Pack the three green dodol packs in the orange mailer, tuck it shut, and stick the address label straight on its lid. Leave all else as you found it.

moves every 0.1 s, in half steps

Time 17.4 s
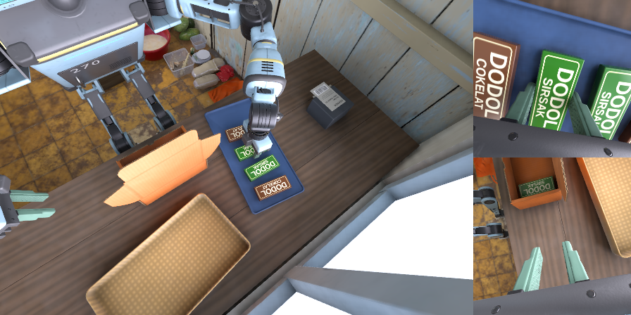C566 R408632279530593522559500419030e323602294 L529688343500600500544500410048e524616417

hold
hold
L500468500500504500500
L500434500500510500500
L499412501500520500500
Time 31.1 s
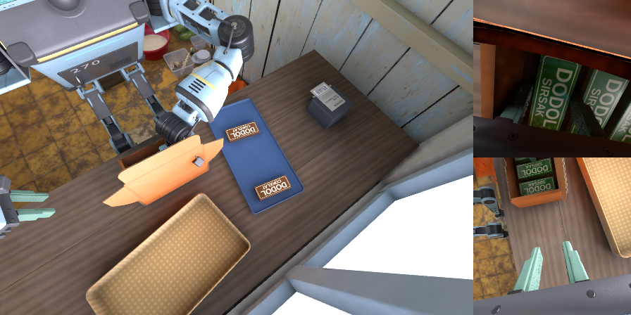C566 R408632279530593522559500419030e323602294 L471688329500600500417500444054e510616393

L500466500
L500428500
L499402501e500444511
L496398507
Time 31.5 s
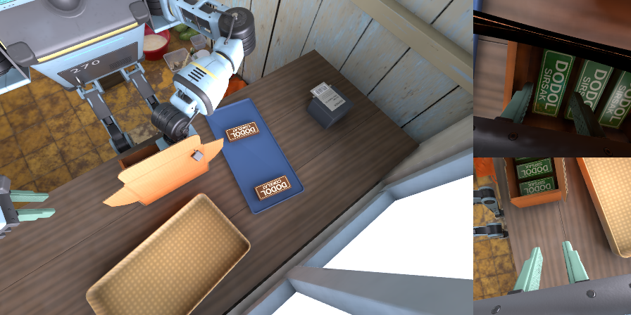C566 R408632279530593522559500419030e323602294 L471675329500600500417500444054e510609394

L486398520
L478412535
L484446526
hold
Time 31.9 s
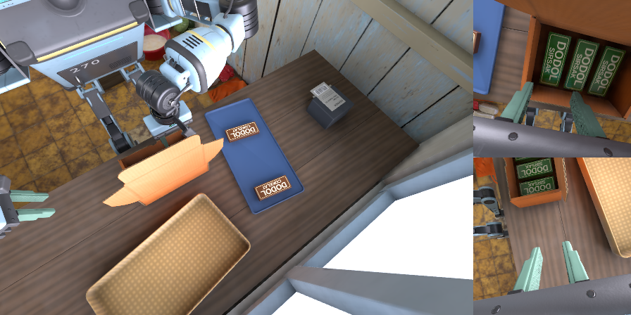C566 R408632279530593522559500419030e323602294 L467657334500600500417500445054e510600398

L500500500
L501502499500500500500
L500500500
B494505499
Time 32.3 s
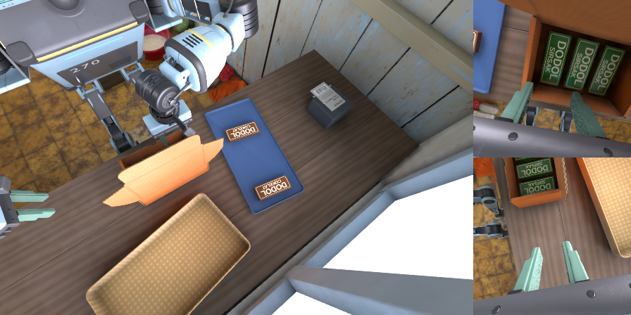C566 R408632279530593522559500419030e323602294 L467657334500600500417500444054e510600398

B484512496
B474521493
B467527491
B463529491
